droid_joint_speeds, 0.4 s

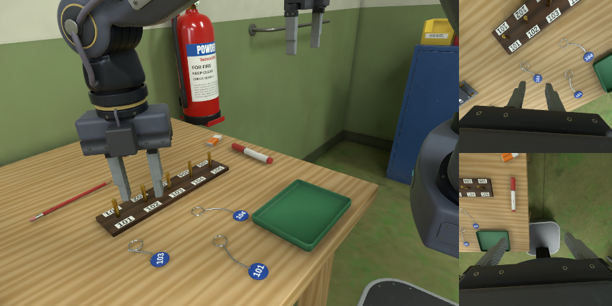R joints -29 38 16 75 -24 84 49, 444 39 267, 0 0 -100, 0 -100 0, 110. L joints 29 32 0 74 -19 65 -67, 480 488 119, -1 0 -100, -70 -71 1, 37. Torso joints 489. Camera 149 679 351, 57 -69 -45, -79 -62 -5

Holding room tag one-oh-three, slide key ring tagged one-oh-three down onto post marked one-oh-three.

[0.00, 0.00, 0.00, 0.00, 0.00, 0.00, 0.00, 0.00, 0.10, 0.45, 0.08, -0.29, -0.09, -0.15, -0.48, 0.66, 0.000]
